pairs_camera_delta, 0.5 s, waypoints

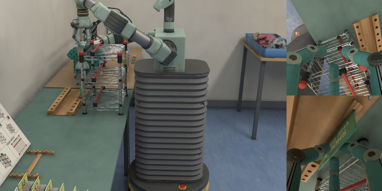R -416 -85 2392, -1 100 10, 100 2 -4, 19, tips 0 -17 147, 16 9 147, -15 9 146. L -311 -272 1852, 0 94 35, -100 2 -7, 30, tips 0 23 147, 20 -11 147, -20 -12 147. Base. Camera 850, 0 -94 -35

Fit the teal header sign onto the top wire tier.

R: position x=+0 y=+15 z=+6 rotation rx=+0.1 ry=-0.2 rz=+0.1 grip=-17 thumb thumb_x=+0 thumb_y=+9 thumb_z=+0 index index_x=-8 index_y=-5 index_z=+0 middle middle_x=+5 middle_y=-4 middle_z=+0 | L: position x=+0 y=+0 z=+0 rotation rx=-0.4 ry=+0.1 rz=-0.3 grip=-1 index index_x=+0 index_y=+0 index_z=+0 middle middle_x=-1 middle_y=-1 middle_z=+0 | base forward=+0 left=+0 turn_left=+0.0
